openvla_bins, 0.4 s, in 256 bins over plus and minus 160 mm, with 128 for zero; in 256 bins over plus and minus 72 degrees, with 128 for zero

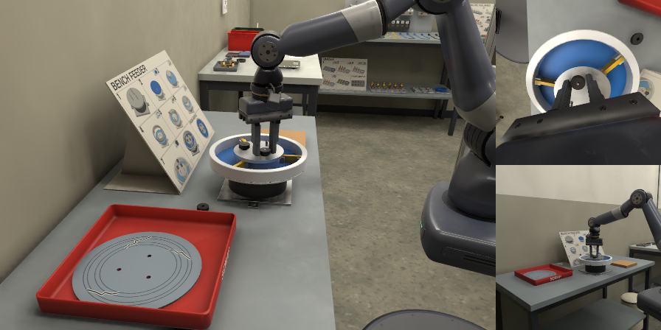R 38 -37 937, -2 91 42, -91 16 -38, 31. Camera 479, 1 -91 -42

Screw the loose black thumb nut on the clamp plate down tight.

128 128 128 129 57 95 71
